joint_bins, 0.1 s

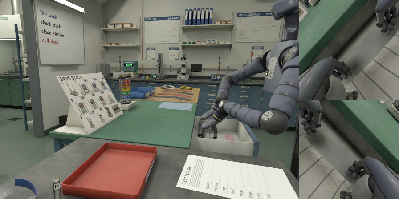R joints 55 38 -98 113 22 -67 80, 425 -89 720, -12 -2 -99, 97 20 -12, 40, tips 15 19 125, 21 74 126, 4 74 125, -12 75 122, -27 77 109. L joints 26 36 -63 113 16 -74 55, 424 102 719, -13 3 -99, -97 20 13, 40, tips 15 -19 124, 21 -74 126, 4 -75 125, -12 -75 122, -28 -77 109. Torso joints 673. Base. Camera 469 1260 1150, 25 -95 -18, -97 -26 1

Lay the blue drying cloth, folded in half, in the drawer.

128 129 128 129 127 127 129 115 128 125 128 128 131 128 128 131 128 128 131 128 128 131 128 128 129 128 129 127 128 128 115 128 131 128 128 125 129 128 125 128 128 125 128 129 125 128 128 128 128 128
